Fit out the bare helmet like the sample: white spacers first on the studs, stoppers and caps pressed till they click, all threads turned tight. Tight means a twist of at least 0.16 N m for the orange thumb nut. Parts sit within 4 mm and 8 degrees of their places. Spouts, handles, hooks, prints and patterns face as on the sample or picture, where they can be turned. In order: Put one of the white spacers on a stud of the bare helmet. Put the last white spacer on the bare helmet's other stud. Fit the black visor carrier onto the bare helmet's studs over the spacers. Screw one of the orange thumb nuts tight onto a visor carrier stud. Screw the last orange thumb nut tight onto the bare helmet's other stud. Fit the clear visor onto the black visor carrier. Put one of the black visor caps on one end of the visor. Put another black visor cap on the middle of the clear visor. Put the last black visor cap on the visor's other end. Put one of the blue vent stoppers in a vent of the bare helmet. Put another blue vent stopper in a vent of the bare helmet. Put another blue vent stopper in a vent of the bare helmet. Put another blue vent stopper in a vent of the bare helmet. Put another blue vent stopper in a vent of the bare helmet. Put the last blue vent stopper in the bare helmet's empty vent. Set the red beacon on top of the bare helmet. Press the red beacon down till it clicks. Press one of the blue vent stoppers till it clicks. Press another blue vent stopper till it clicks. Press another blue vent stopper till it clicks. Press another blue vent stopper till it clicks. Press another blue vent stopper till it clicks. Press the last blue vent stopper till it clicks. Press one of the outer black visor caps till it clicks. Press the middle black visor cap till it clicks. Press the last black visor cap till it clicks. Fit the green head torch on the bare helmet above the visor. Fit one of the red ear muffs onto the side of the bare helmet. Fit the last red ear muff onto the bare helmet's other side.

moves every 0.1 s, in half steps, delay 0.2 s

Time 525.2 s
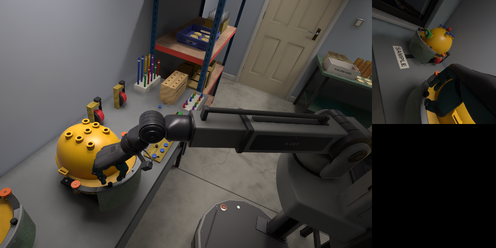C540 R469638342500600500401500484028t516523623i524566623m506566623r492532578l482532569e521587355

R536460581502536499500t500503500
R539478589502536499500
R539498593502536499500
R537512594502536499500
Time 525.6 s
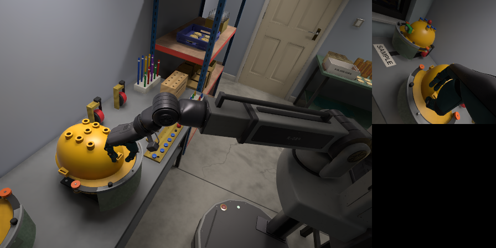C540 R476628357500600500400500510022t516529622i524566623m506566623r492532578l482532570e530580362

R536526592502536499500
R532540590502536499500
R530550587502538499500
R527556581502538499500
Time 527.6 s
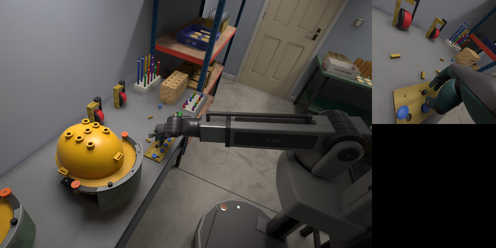C540 R501680423500600500469500595022t516529622i524566623m506566623r492532578l482532570e537624394

hold
hold
R500502500
hold
R500500500
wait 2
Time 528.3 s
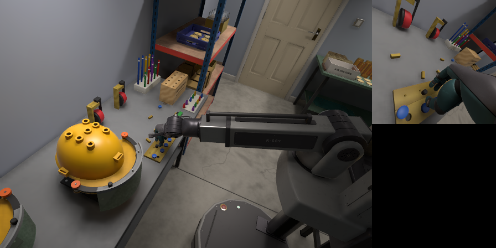C540 R501680422500600500468500595022t516529622i524566623m506566623r492532578l482532570e537624393

R493508504
R487514505
R487520505
R491524505
R495522503
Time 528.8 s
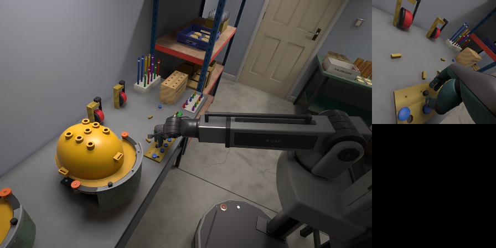C540 R500683423500600500468500595022t516529622i524566623m506566623r492532578l482532570e535626394

R497518502
R499512503
R501504502
hold
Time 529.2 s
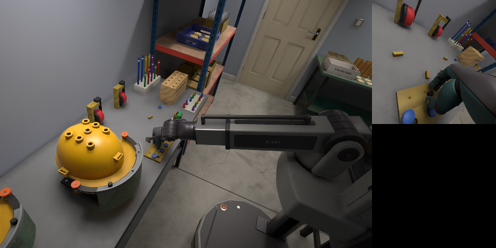C540 R499687423500600500468500595022t516529622i524566623m506566623r492532578l482532570e534629394

hold
Rt499502500i500499500m500498500
Rt499506500i500496500m500495500
Ri500496500m500495500
Rt500506500i500495500m500495500
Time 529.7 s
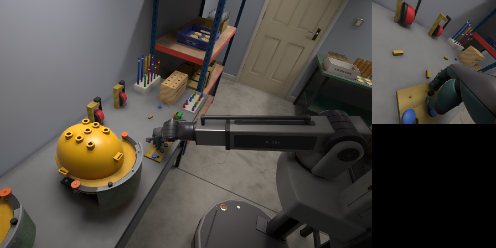C540 R499687423500600500468500595020t515530622i524566623m506565623r492532578l482532570e534629394

Rt500505500i500495499m500495500
Rt500505500i500495499m500495500
Rt500500499m500500499
Rt500503498i500502500m500498499
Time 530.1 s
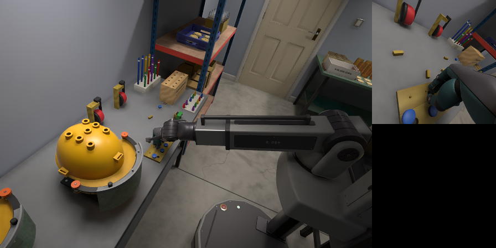C540 R499687423500600500468500595008t515536623i524560622m506560623r492532578l482532570e534629394

Rt501508497i499500500m500496498r500499498l500500499
Rt501513496i499498500m500493498r500499496l501499496
Rt501511496i499496499l502499496
Ri499495499r500499496l502500496
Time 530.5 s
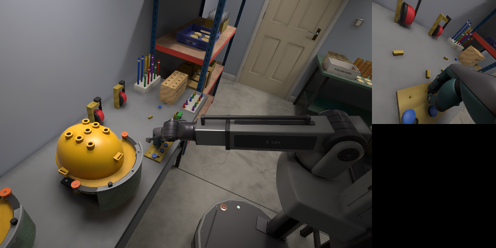C540 R499687423500600500468500595007t515537622i524560622m506559623r492531578l482532569e534629394

Rm499493497r500499496l502500496
Rr500499496l501499496
Rt500510496r500499496l501499496
R499498503r500499496l500499496
